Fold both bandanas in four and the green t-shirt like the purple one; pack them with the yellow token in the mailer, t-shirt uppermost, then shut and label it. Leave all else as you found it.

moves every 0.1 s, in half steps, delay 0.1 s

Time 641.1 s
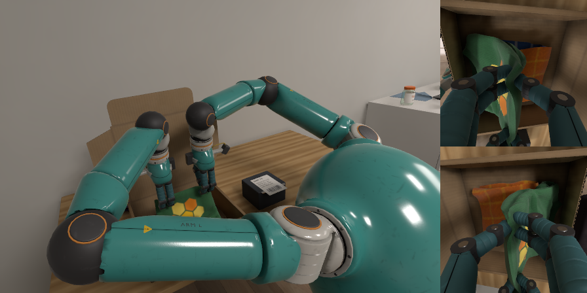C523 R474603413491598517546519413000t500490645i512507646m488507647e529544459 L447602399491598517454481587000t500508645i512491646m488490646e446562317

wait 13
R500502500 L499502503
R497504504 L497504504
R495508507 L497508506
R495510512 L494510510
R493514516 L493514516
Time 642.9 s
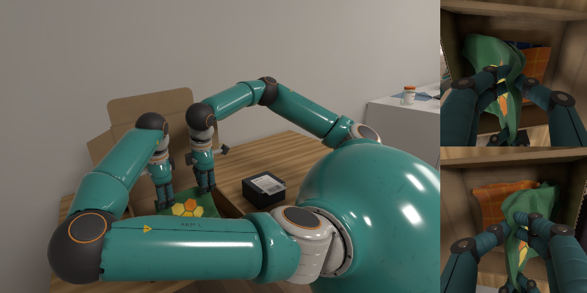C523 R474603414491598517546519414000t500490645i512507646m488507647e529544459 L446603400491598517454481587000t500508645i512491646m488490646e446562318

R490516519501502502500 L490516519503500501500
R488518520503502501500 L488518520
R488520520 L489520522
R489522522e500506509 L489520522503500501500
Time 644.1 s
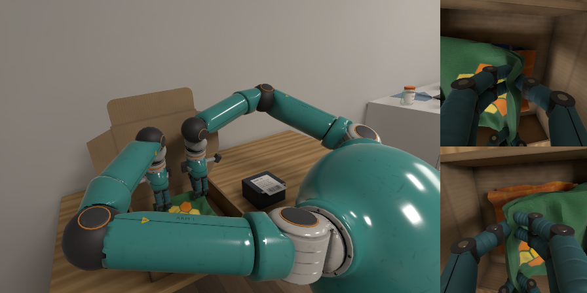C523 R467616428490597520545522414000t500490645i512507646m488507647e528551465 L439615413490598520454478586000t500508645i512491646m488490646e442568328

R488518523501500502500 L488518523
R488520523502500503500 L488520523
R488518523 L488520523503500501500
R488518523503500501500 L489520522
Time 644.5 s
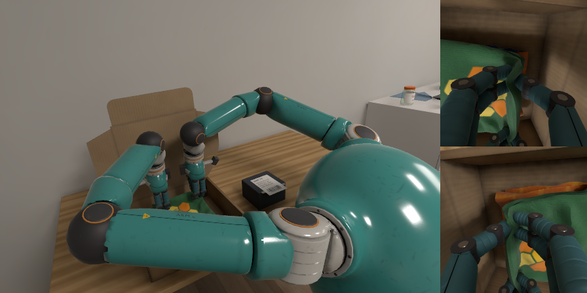C523 R464620433489597521545524414000t500490645i512507646m488507647e528554467 L437619418489597521455476586000t500508645i512491646m488490646e442569332

R488518523 L489518522504500503500
R488520520503500501500 L488518520
R490518519e498504501 L490518519
R491514517 L491514517
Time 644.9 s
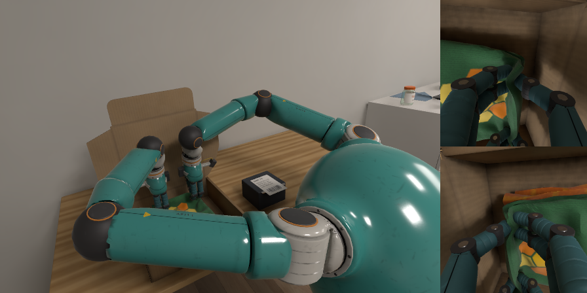C523 R461624437488597523545525414000t500490645i512507646m488507647e527557468 L434623423488597523455474585000t500508645i512491646m488490646e441571335

R493510513 L493510513
R496510509 L496508509
L497506506
R499502503
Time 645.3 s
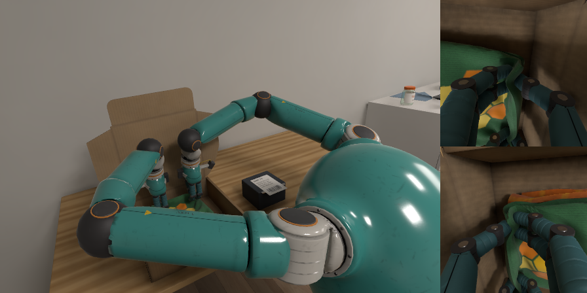C523 R460627440488597523545526415000t500490645i512507646m488507647e527558469 L433626426488597523455474585000t500508645i512491646m488490646e441573338

L500500500
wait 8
Rt500524485i500484491m500481490 Lt500477486i500519491m500518491
R500498500t500509494i500497497m500496496 L500498500t500493494i500505496m500504496
Rt500490499i500513500m500513499 Lt500512500i500489500m500489500
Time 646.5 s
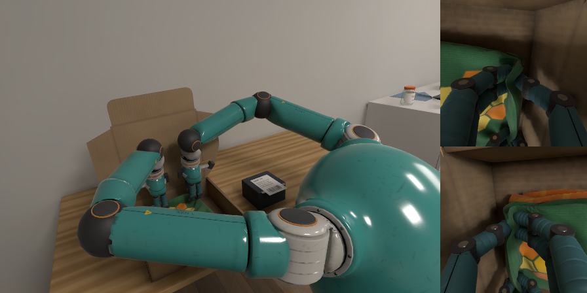C523 R460627441488597523545526415000t500490645i512507646m488507647e527558469 L433626426488597523455474585000t500508645i512491647m488490646e441573339

Rt500483500i500519501m500518500 Lt500519501i500483500m500484501
Rt500481501i500519501m500519501 Lt500520501i500483500m500483501
Rt500489501i500511501m500510501 Lt500511501i500490501m500491501
Rt500497500i500503500 Li500497500
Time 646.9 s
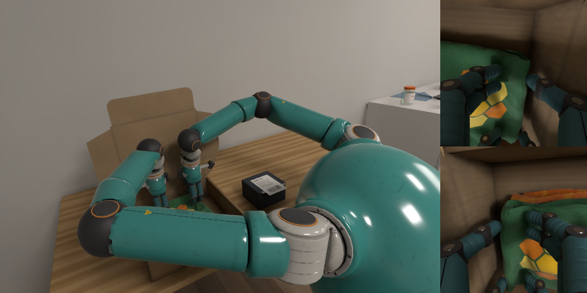C523 R460627441488597523545526415034t500473645i512525646m488525646e527558469 L433626426488597523455474585035t500527646i512475646m488475646e441573338

hold
Rt500501500
R500498500 Lt500499499m500501500
L500498500
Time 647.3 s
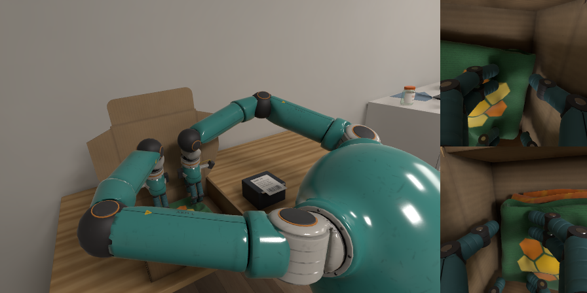C523 R460626441488597523545526415036t500473645i512526646m488527647e527558469 L433626426488596523455474585038t500528646i512474646m488473647e441573338

hold
R500498500 L500496500
hold
R500498500
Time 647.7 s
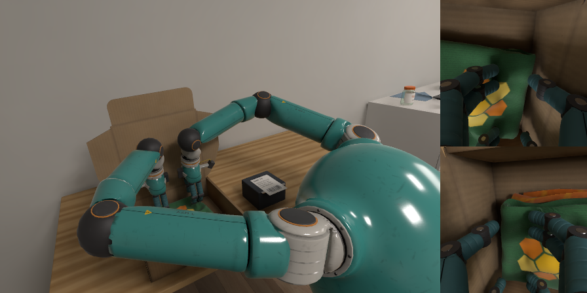C523 R460626441488597523545526415036t500473645i512526646m488527647e527558469 L433625426488596523455474585036t500527645i512474646m488474647e441573338

R500498500 L500498500
Lt500500501
R500498500 L500498500
R500498500 L498498501
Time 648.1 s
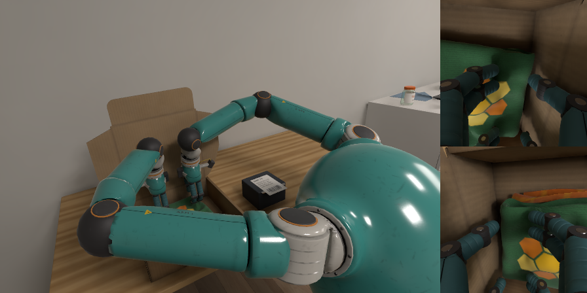C523 R460626441488597523545526415036t500473645i512526646m488527647e528558469 L433625426488596523455474585036t500527645i512474646m488474647e441572338

R500496500
R500494500 L500494500
R500488500 L500488500
R500482500 L500482500
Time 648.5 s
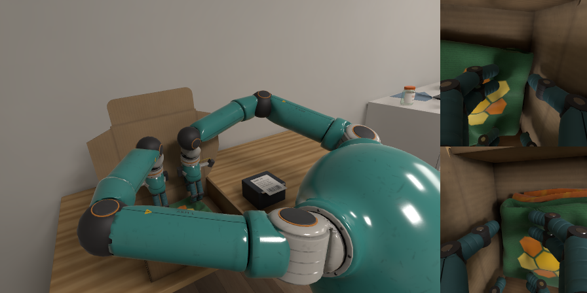C523 R460625441488597523545526415036t500473645i512526646m488527647e528557469 L433624426488596523455474585036t500527646i512474646m488474647e441572339

R500478500 L500478500
R501476497 L502476499
R501474497 L501474497
R503470496 L502470495
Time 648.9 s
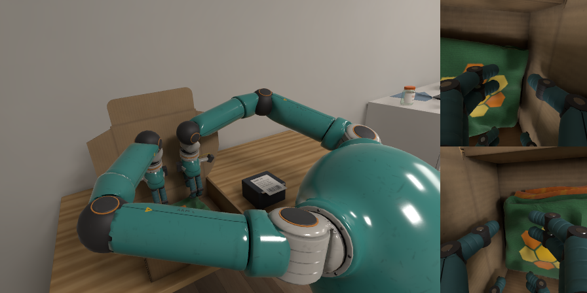C523 R460620440488597523545526415036t500473645i512526646m488527647e528555469 L433619426488596523455474585036t500527646i512474646m488474647e441571339

R503466494 L503466494
R506462490 L506462490
R508458486e508474489 L507458487
R511454483e508470486 L509452483
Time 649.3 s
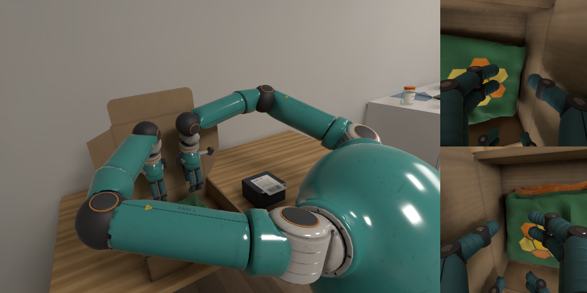C523 R461612439488597523545526415036t500473645i512526646m488527647e529552468 L434611424488596523455474585036t500527646i512474646m488474647e442568338

R511448478e507472484 L511448478
R513444474e506472483 L513444474
R515446473e506472483 L514446472
R515446473e506474483 L515446473
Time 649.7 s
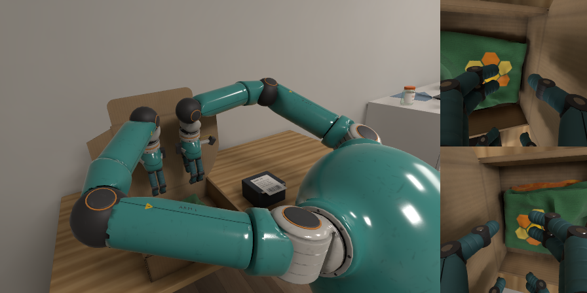C523 R463601434488597523545526415036t500473645i512526646m488527647e531546464 L436600420488596524455473585036t500527646i512474646m488474647e443563334

R515452473e505476481 L513450474
R512464480 L510464481
R504482491 L504484491
hold
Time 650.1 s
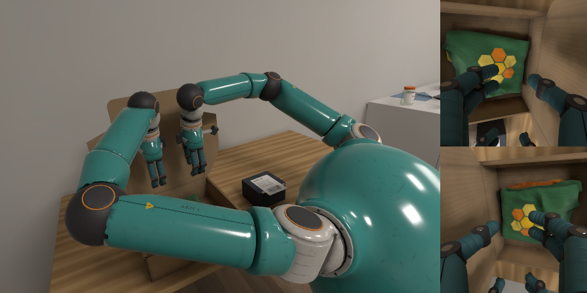C523 R466592429488597523545526415036t500473645i512526646m488527647e532541461 L439591415488596524455473585036t500527646i512474646m488474647e445559331

R498502501
hold
hold
R503496501t500495500i500505500m500504500 L497496499t500504500i500496501m500496500
R505492504 L495492498t500505500m500495500
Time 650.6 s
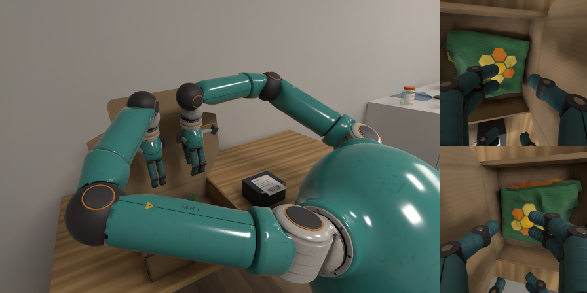C523 R466592429488597523545526415036t500473645i512526646m488527647e532541461 L439591415488596523455474585036t500527646i512474646m488474647e445559331

R509484509 L488484495501500502500i500496500
R516476512m500502500 L481478495504500503500
R520468516 L475470491505500502500
R524464519 L472464491505500502500
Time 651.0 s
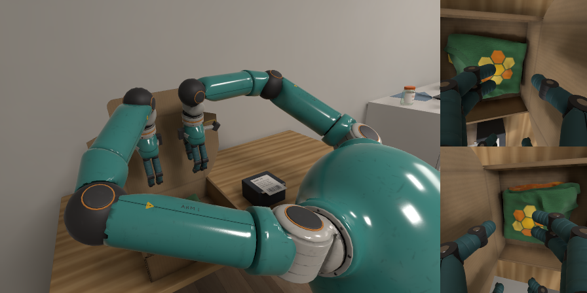C523 R468589431488597523545526415045t500468645i512531646m488530647e534539462 L436588414487596525455472585045t500532646i512470647m488469647e445559330

R525462520 L468462492505500504500
R524462523e527480515 L467462493505500504500
R524462526e528480514 L467462493505500504500
R524462526500500500500 L467462493506498503500
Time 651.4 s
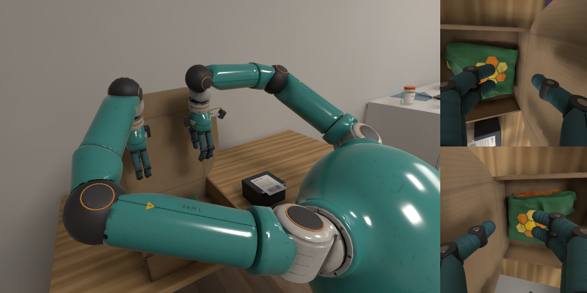C523 R473580435488597523545526415046t500468645i512531646m488531647e539536466 L429580412486595528456468584046t500532646i512469647m488469647e446557329

R524462526 L467464493506498503500
R523460524 L466464496505500504500
R521462525 L466464496505500504500
R522464527 L464462497505500504500
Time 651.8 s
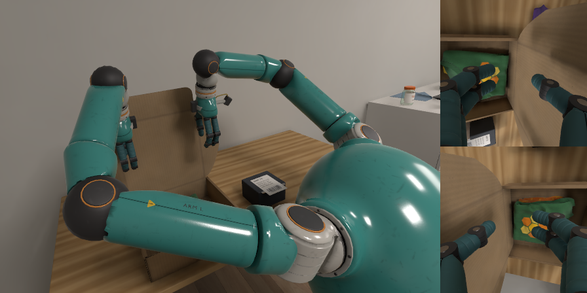C523 R478572441488597523545526415046t500468645i512531646m488531647e545533469 L422572411483593532456464582046t500532646i512469647m488469647e446555330

R521464530 L465464499504500503500e508482510
R519464530 L464466502504500503500e508480514
R519464530 L464464502506500503500e504486519
R518464531 L463464503
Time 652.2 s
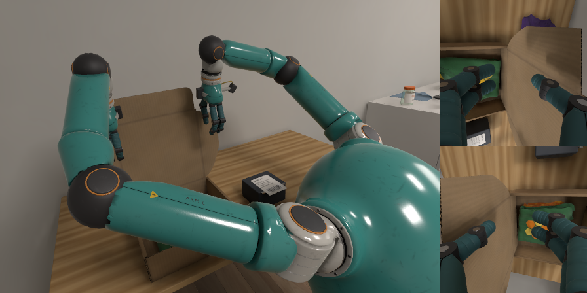C523 R483564447488597523545526415046t500468645i512531646m488531647e550531472 L414564411481592535457460581046t500532646i512469647m488469647e448552332

R518464533 L463466503504500503500
R517468534 L466468505504500503500
R514472529e518490504 L469472506504498503500
R510476522 L473478506504498503500
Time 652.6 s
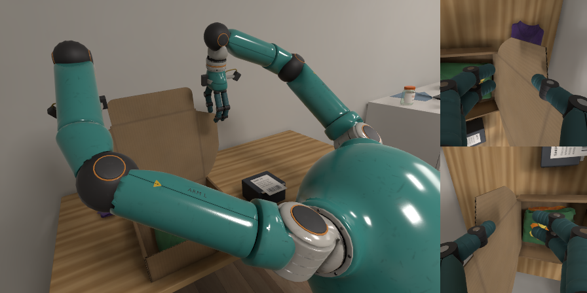C523 R487557454488597523545526415046t500468645i512531646m488531647e554529474 L406557411480590538458457580046t500532646i512469647m488469647e449549338

R507484517 L481484504502500503500
R503492510 L489490501
R502496503 L496496500
hold
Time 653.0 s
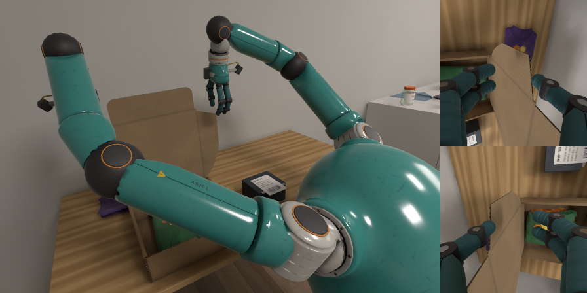C523 R488553458488597523545526415046t500468645i512531646m488531647e556528474 L402553412479589539458455579046t500532646i512469647m488469647e450547343

hold
hold
R497500504 L497500504
R497500506 L498500508
R493502513 L496500514
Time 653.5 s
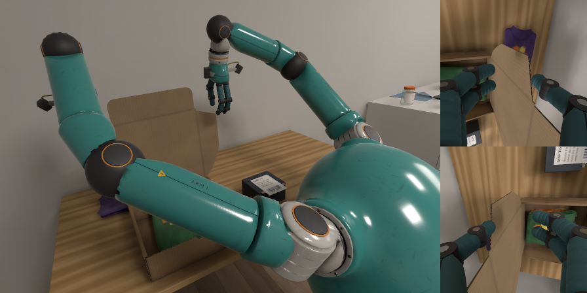C523 R488553458488597523545526415046t500468645i512531646m488531647e556528474 L402553412479589539458455579046t500532646i512469647m488469647e450547343

R491502517 L494500517
R488502520 L493502520
R488502520 L491504521
R488504520500498500500 L491504521499500498500
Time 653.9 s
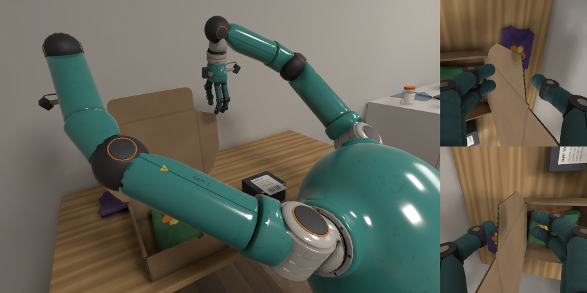C523 R487553461488597523545526414046t500468645i512531646m488531647e555529475 L401553416479589540458455579046t500532646i512469647m488469647e451546347

R489504517 L492504518
R491504517 L494506517
R492506511 L493508513
R494512510 L494514510
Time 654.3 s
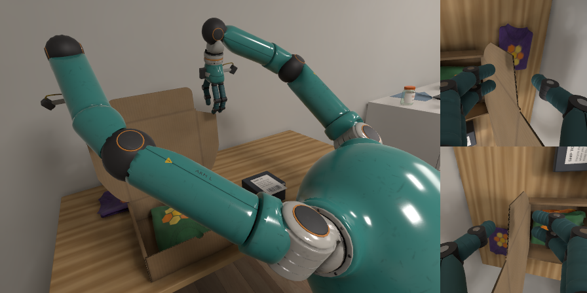C523 R484554465488597523546526415046t500468645i512531646m488531647e554530475 L399554420480590539458456579046t500532646i512469647m488469647e452545353

R494518510 L496518509
R495522507 L498522508
R497524504e508504510 L498524505
R499524503 L498522501
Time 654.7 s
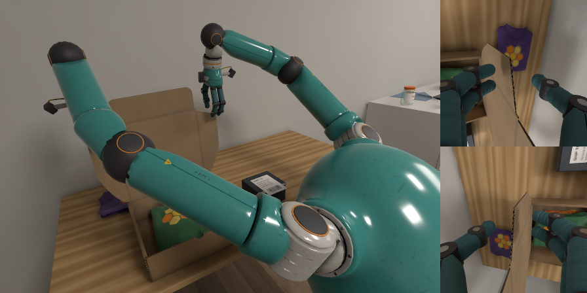C523 R483557467488597523546526415046t500468645i512531646m488531647e554532477 L398558422479590539458456579046t500532646i512469647m488469647e451547354

R501522502 L499520498
R500520500 L500520500
R500516500 L500518500
R500512500 L500512500
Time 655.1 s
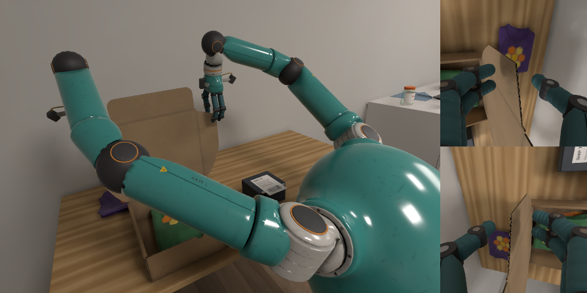C523 R483562467488597523546526415046t500468645i512531646m488531647e555533479 L398562422479590539458456579046t500532646i512469647m488469647e449550351

R500508500 L500508500
hold
hold
hold
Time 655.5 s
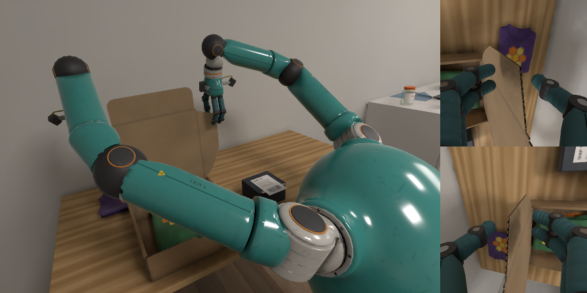C523 R483564467488597523546526415046t500468645i512531646m488531647e555534480 L398564422479590539458456579046t500532646i512469647m488469647e449551349

Rt500505500i500496500m500495500 Lt500494500i500505500m500505500
hold
Rt500505500i500496500m500495500 Lt500494500i500505500m500505500
Rt500505500i500496500m500495500 Lt500494500i500505500m500505500
Rt500505500i500496500m500495500 Lt500494500i500505500m500505500
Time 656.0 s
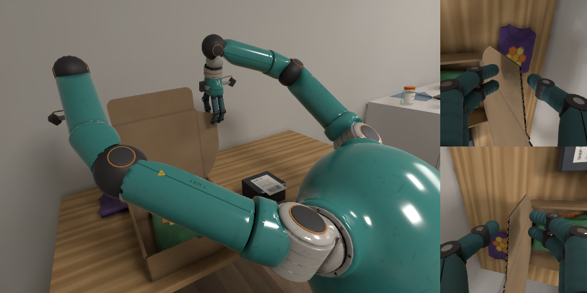C523 R483564468488597523546526415036t500473645i512527646m488526647e555534480 L398564422479590539458456579034t500526646i512474646m488474647e449551349

Rt500505500i500496500m500495500 Lt500494500i500505500m500505500
Rt500504500i500496500m500495500 Lt500494500i500505500m500505500
Rt500504500i500496500m500495500 Lt500494500i500505500m500505500
Rt500504500i500496500m500495500 Lt500494500i500505500m500505500
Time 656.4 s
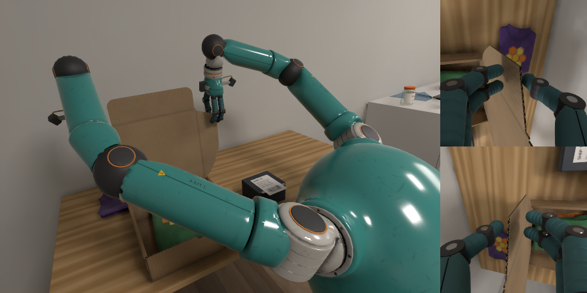C523 R483564468488597523546526415025t500479645i512523646m488520647e555534480 L398564422479590539458456579021t500518646i512480646m488480647e449551349

Rt500504500i500496500m500495500 Lt500494500i500505500m500505500
Rt500504500i500496500m500495500 Lt500494500i500505500m500505500
Rt500504500i500496500m500495500 Lt500494500i500505500m500506500
Rt500504500i500496500m500495500 Lt500494500i500505500m500506500
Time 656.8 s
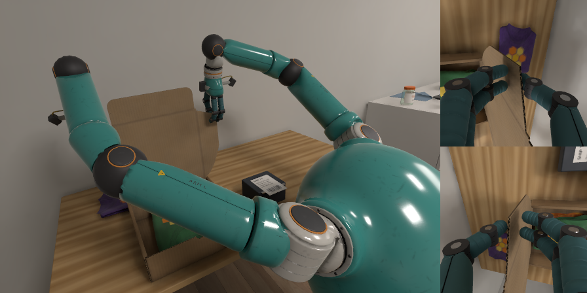C523 R483564467488597523546526415015t500484645i512518646m488514647e555534480 L398564422479590539458456579008t500511646i512486647m488486647e449551349

Rt500504500i500496500m500495500 Li500505500m500506500
Rt500504500i500496500m500495500 Lt500498499i500501500m500502499
Rt500504500i500496500m500495500 Lt500493496i500503498m500505497
Rt500504500i500496500m500495499 Lt500488494i500507497m500508496
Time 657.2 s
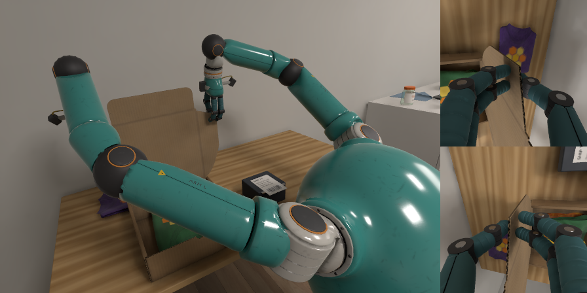C523 R483564467488597523546526415005t500489645i512513646m488509647e555534480 L398564422480590539458456579003t500508646i512488647m488489647e449551349

Rt500499500i500496500m500499499 Lt500486493i500510496m500511496
Rt500499500i500496500 Lm500511496
R500500500i500496501
Ri500496500m500499500
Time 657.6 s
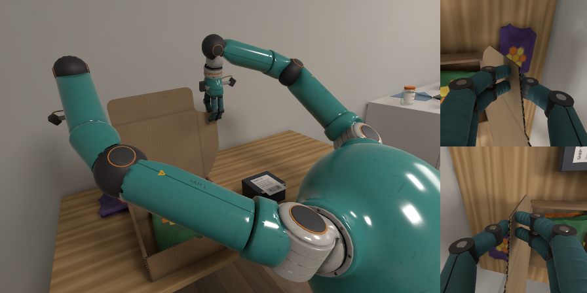C523 R483564467488597523546526415003t500489646i512509646m488508647e555534480 L398564422480590539458456579000t500507645i512489646m488489647e449551350

Rt500501500i500499500m500499500
Rt500506497i500497498m500496498
Rt500511495i500494496m500492496
Rt500513494i500491496m500490496
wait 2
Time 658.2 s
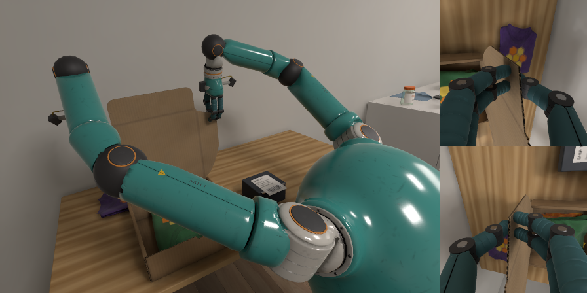C523 R483564467488597523546526415000t500491645i512507646m488507646e555534480 L398564422480590539458456579000t500507645i512489646m488489647e449551350

Ri500492496
hold
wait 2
R505500493500512504500 L503500494503490496500
R507500484499522507500 L507500487505480493500
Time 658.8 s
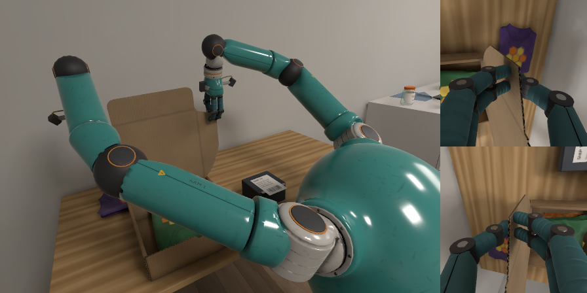C523 R483564467488597523545526414000t500491645i512507646m488507646e555534480 L398564422480590539457456579000t500507645i512489646m488489647e449551350

R508500482499526507500 L509500483506476490500
R506500483499526507500 L509500483506476490500
R506500483499526507500 L510502485506476490500
R506500483500526509500i500494498m500490495 L511500487506476490500
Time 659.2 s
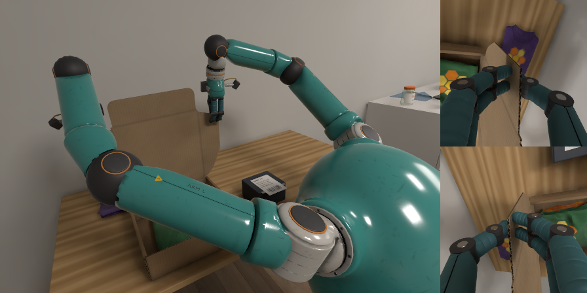C523 R485564464487596525526528408000t500491645i512506645m488508647e556533480 L400564418479590538441457568000t500507645i512491646m488489647e448552345

R505500481500526509500e507488492 L512500489508476489500
R504500482499524510500e506486490 L512500489508476489500i500506498m500512495
R503502480498524508500 L515502489506478490500
R501502481498526508500i500497499m500488495 L516502491506478490500
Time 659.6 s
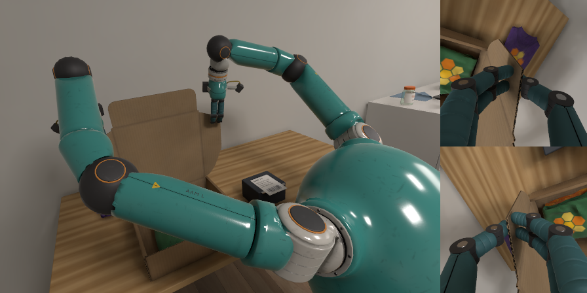C523 R486565460486595527507528404000t500490645i512504645m488509647e557531478 L402565415479590539427459555000t500507645i512492646m488488647e447553340

R498500480499526510500 L517500493507476487500
R497500479500524512500 L517500493507476487500i500503498m500513494
R497502479499524510500 L519500494506478490500
R497502479497524511500 L520502496506478490500
